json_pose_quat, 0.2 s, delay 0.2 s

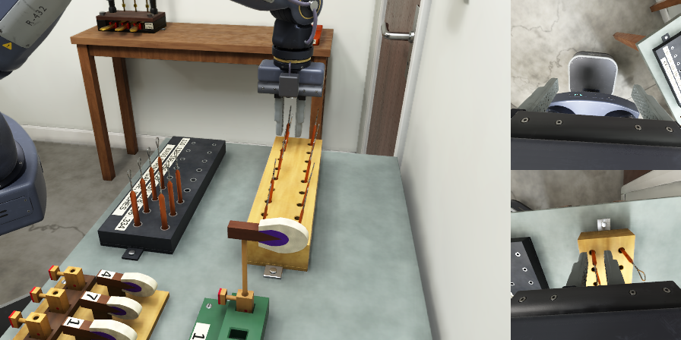R 543 -405 75, 0 0 -100, 65 -76 0, 24. L 378 -5 286, 0 0 -100, 0 -100 0, 110. Camera 23 -953 417, 54 68 -50, 78 -63 0
{"right": {"position": [0.543, -0.405, 0.075], "rotation": [0.002, -0.937, -0.349, -0.001], "gripper": 0.024}, "left": {"position": [0.378, -0.005, 0.286], "rotation": [0.001, -1.000, 0.000, 0.001], "gripper": 0.110}}

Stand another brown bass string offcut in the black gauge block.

{"right": {"position": [0.542, -0.403, 0.071]}, "left": {"position": [0.377, -0.005, 0.286], "rotation": [0.000, -1.000, 0.000, 0.001]}}
